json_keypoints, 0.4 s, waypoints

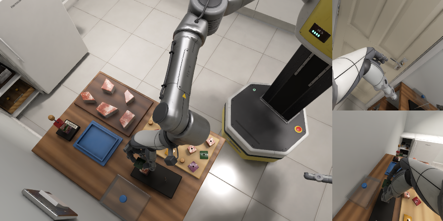R 872 -85 147, 47 21 -86, 41 -91 0, 14, tips 16 29 122, 18 70 124, 7 48 73, -11 45 65. L 582 282 240, 78 -51 -37, -55 -84 2, 104, tips 9 10 133, 25 -112 135, 7 -113 135, -11 -113 131. Camera 862 91 834, -22 -35 -91, -79 61 -5
{"right": {"points": [815.9, -109.9, 250.4, 865.3, -69.3, 147.5, 879.0, -99.9, 147.5], "thumb": [16.2, 29.2, 122.1], "index": [17.8, 70.0, 124.0], "middle": [7.0, 47.9, 72.9], "ring": [-10.7, 44.6, 65.1]}, "left": {"points": [489.1, 343.9, 284.3, 548.3, 230.4, 241.6, 615.8, 334.0, 239.0], "thumb": [8.8, 9.9, 133.1], "index": [24.9, -112.5, 134.8], "middle": [6.5, -112.5, 135.3], "ring": [-11.4, -113.2, 131.3]}}

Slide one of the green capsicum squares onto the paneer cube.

{"right": {"points": [815.3, -110.1, 214.0, 867.5, -75.8, 111.0, 875.7, -94.0, 111.0], "thumb": [16.2, 33.2, 121.2], "index": [18.8, 65.1, 122.1], "middle": [7.0, 47.9, 73.0], "ring": [-10.7, 44.6, 65.2]}, "left": {"points": [489.2, 344.0, 284.1, 548.5, 230.5, 241.4, 616.0, 334.1, 238.9]}}
